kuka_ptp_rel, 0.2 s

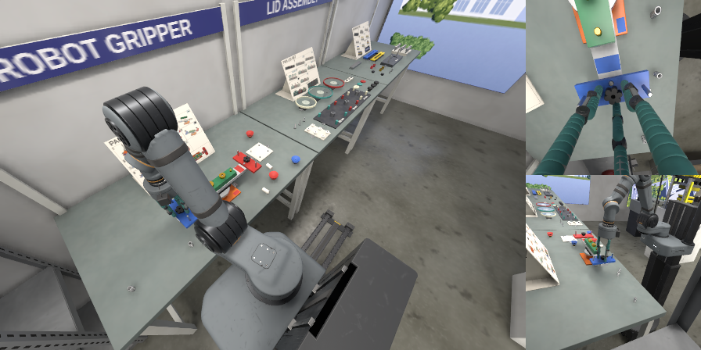R joints -13 6 20 129 -10 36 -125, 497 65 122, 1 0 -100, -84 -54 -1, 43. Torso joints 813. Base. Camera -7 113 793, 44 -47 -77, -73 -69 0

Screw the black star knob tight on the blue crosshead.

PTP_REL {A1 3.01, A2 -4.78, A3 -0.20, A4 0.20, A5 -0.05, A6 -0.11, A7 -16.91}
GRIP(16.9)
